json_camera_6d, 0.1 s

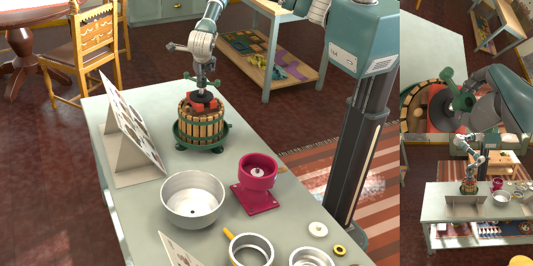R 2 -194 1412, 2 80 60, 11 -60 80, 29, tips 15 25 124, 23 67 125, 6 70 125, -10 43 56, -22 42 51. Base. Camera 980, 1 -80 -60
{"arm": {"position": [0.002, -0.194, 1.412], "rotation": [-0.994, -0.050, 0.097, 0.108, -0.596, 0.796], "gripper": 0.029, "thumb": [0.015, 0.025, 0.124], "index": [0.023, 0.067, 0.125], "middle": [0.006, 0.070, 0.125], "ring": [-0.010, 0.043, 0.056], "little": [-0.022, 0.042, 0.051]}, "base": [0.000, 0.000, 0.000]}

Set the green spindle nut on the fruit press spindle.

{"arm": {"position": [0.002, -0.191, 1.415], "rotation": [-0.994, -0.050, 0.097, 0.107, -0.596, 0.796], "gripper": 0.014, "thumb": [0.017, 0.053, 0.114], "index": [0.022, 0.054, 0.121], "middle": [0.006, 0.056, 0.121], "ring": [-0.010, 0.043, 0.056], "little": [-0.022, 0.042, 0.051]}, "base": [0.000, 0.000, 0.000]}
